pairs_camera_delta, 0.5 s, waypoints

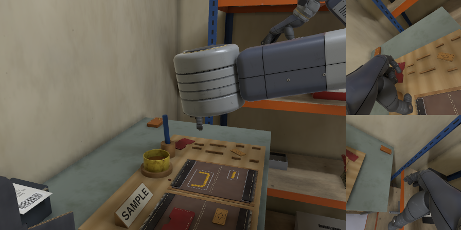R 380 -218 980, 0 96 29, -76 -19 62, 96, tips 15 -12 123, 21 106 124, 4 106 125, -13 107 122, -28 104 102. L 85 35 844, 0 96 29, -9 29 -95, 35, tips 15 -12 111, 15 -81 112, 7 -44 74, -10 -40 66, -21 -39 60. Base. Camera 1229, 0 -96 -29

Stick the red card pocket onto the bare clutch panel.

R: position x=+0 y=+0 z=+0 rotation rx=+0.1 ry=+0.0 rz=+0.0 | L: position x=-38 y=-16 z=+52 rotation rx=+0.1 ry=-32.3 rz=-10.0 thumb thumb_x=+0 thumb_y=+1 thumb_z=+0 index index_x=+0 index_y=+0 index_z=+0 middle middle_x=+0 middle_y=+0 middle_z=+0 ring ring_x=+0 ring_y=+0 ring_z=+0 little little_x=+0 little_y=+0 little_z=+0 | base forward=+0 left=+0 turn_left=+0.0
